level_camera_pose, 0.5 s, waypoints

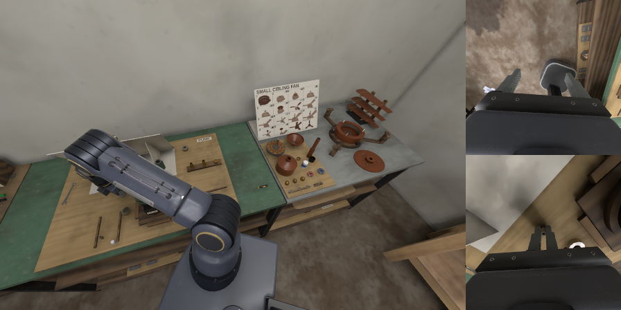R -529 758 360, 0 100 0, 92 0 -40, 9. L -543 468 -356, 1 100 1, -3 -1 100, 92. Base. Head -76 52. Camera 792, 0 78 62, 100 0 0
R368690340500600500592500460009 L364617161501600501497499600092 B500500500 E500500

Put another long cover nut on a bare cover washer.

R383642341500600500591500459000
